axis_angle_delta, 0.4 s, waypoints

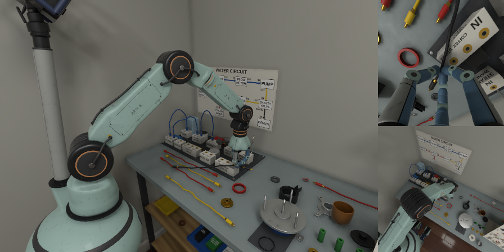R 528 -159 71, -1 0 -100, 98 19 -1, 1, tips 0 -11 147, 8 5 147, -1 6 143. Base. Camera -154 -593 590, 62 69 -38, 73 -68 -5

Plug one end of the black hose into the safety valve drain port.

position: 0.1 -0.1 -0.4; rotation: 0.00 -0.95 0.32 0.5; gripper: 0.9; thumb: 0.0 -0.8 -0.1; index: 0.8 0.4 -0.1; middle: -1.4 0.5 0.3
base: 0.0 0.0 0.0
